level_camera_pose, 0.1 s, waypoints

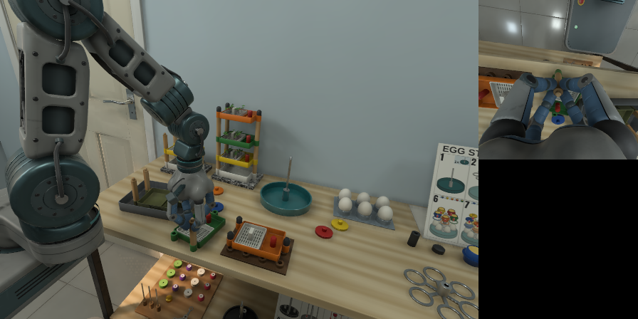R -103 434 534, 0 100 0, -53 0 85, 14, tips 0 -16 156, 16 0 157, 0 17 157, -17 0 157. Base. Camera 529, 2 42 91, 100 -4 0
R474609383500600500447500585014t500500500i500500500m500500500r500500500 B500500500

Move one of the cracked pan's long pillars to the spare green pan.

R474609383500600500446500584020t500496500i504500500m500504500r496500500
